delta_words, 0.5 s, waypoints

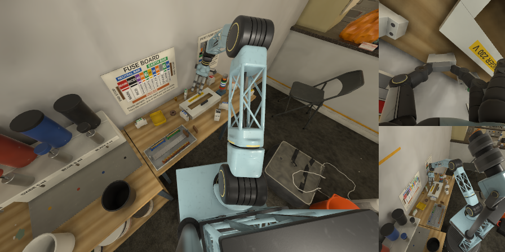R 77 684 882, -21 98 2, -23 -3 -97, 40, tips 0 -33 176, 30 123 158, 0 30 178, -30 122 159. Camera 757, 0 83 55, 100 0 0

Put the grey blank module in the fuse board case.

R up 26 near 5 cw 1 tipleft 1 close 17t500540482i500485512m500445468r500485511
